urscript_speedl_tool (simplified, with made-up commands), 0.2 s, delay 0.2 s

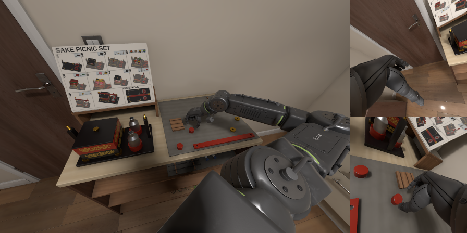R 90 444 424, -1 100 0, -85 -1 53, 26, tips 12 12 105, 12 66 106, 5 37 62, -8 34 56, -18 33 50. L -507 167 -35, 0 100 0, 67 0 -74, 81, tips 13 10 103, 18 -89 104, 3 -90 105, -11 -90 102, -24 -88 86. Base. Head -42 43. Camera 1330, 0 68 74, 100 0 0

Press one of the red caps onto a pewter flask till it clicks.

right: speedl(in_tool([0.000, 0.000, 0.000, 0.00, 0.00, 0.00]), a=5)
right: rq_move(171)
right: set_thumb([0.000, 0.000, 0.000])
right: set_index([0.000, 0.000, 0.000])
right: set_middle([0.000, 0.000, 0.000])
right: set_ring([0.000, 0.000, 0.000])
right: set_little([0.000, 0.000, 0.000])
left: speedl(in_tool([0.000, 0.000, 0.000, 0.00, 0.00, 0.00]), a=5)
left: rq_move(0)
left: set_thumb([0.000, 0.000, 0.000])
left: set_index([0.000, 0.000, 0.000])
left: set_middle([0.000, 0.000, 0.000])
left: set_ring([0.000, 0.000, 0.000])
left: set_little([0.000, 0.000, 0.000])
set_base([0.000, 0.000, 0.00])
set_head([0.00, 0.00])
